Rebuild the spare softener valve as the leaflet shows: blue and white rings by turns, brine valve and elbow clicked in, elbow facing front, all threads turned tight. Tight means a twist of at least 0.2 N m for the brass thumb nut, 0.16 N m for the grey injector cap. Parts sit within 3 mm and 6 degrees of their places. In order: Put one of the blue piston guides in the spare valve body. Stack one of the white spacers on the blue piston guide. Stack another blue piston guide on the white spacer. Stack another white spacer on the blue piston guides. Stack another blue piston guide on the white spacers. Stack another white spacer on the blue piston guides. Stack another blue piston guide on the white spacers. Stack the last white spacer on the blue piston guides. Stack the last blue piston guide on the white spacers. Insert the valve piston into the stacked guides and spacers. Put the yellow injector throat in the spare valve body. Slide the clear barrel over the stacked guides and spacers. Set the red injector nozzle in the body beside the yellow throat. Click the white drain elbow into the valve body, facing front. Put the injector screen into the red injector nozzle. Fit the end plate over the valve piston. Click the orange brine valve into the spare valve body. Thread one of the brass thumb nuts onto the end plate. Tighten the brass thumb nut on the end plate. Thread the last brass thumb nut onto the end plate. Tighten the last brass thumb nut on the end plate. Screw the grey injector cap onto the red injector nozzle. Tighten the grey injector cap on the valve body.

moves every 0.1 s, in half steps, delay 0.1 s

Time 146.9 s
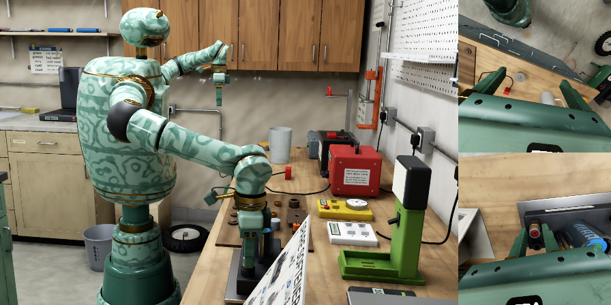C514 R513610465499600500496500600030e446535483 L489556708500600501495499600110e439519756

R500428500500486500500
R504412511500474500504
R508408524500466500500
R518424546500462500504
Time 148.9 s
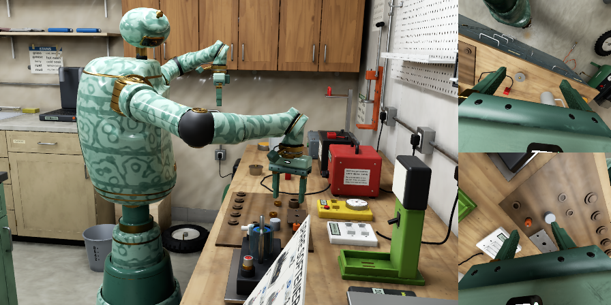C514 R545602543498600500410499545066e485543505 L489556708500600501495499600110e439519756

R540530596500468498500
R533542581500470498503
R522558559500472498500
R513560531500476498500
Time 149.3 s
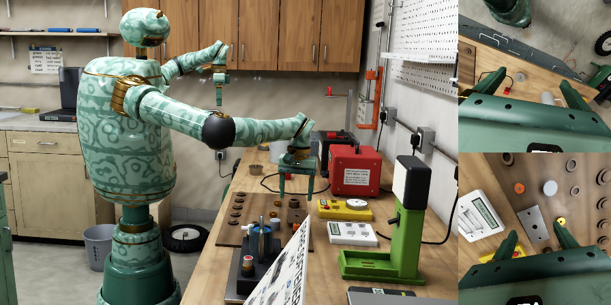C514 R553610563498600499403499523073e496548520 L489556708500600501495499600110e439519756

R506546511502484498500
R502528500
R498512498500498500500
hold
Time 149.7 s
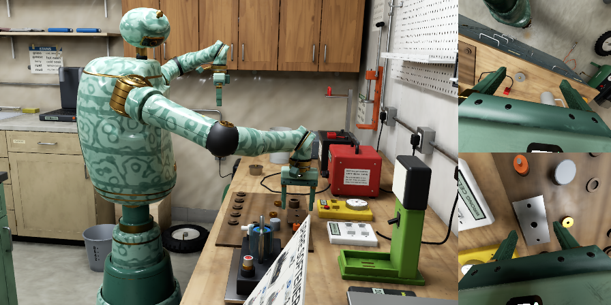C514 R555620567499600500401499511073e497554526 L489556708500600501495499600110e439519756

hold
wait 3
R500498498
hold
hold
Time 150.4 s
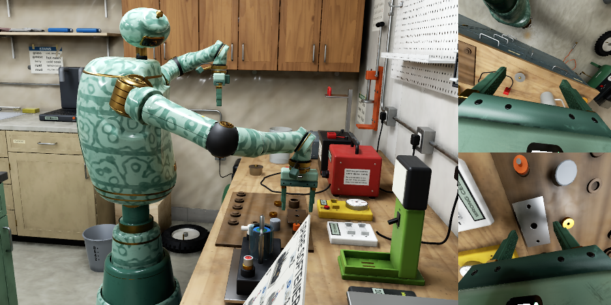C514 R555620567499600500401499511073e497554526 L489556708500600501495499600110e439519756

hold
R500512500
R500524498500502498496
R500528498
R498522500
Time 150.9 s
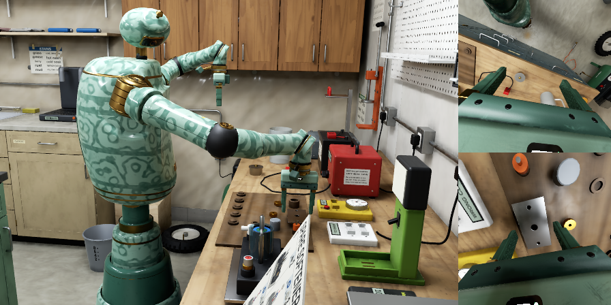C514 R555623567499600500401499511070e497555526 L489556708500600501495499600110e439519756

R498512500
hold
hold
R500498500500500500484
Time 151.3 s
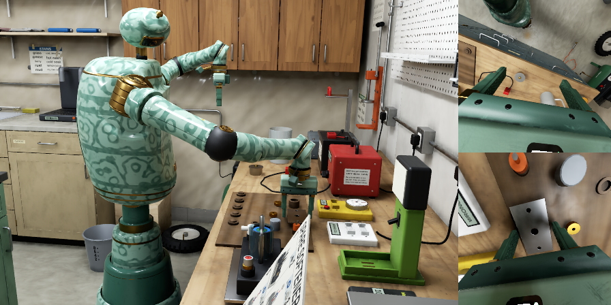C514 R555626567499600500401499512069e497557527 L489556708500600501495499600110e439519756

hold
R500500502
hold
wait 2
R498486500500500500490
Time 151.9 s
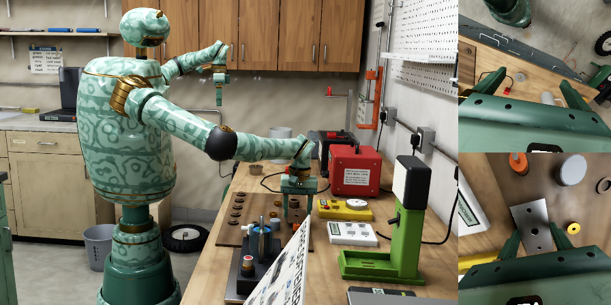C514 R555626567499600500401499512060e497557527 L489556708500600501495499600110e439519756

R498470498
R495440491
R489418480
R481412456500498500500
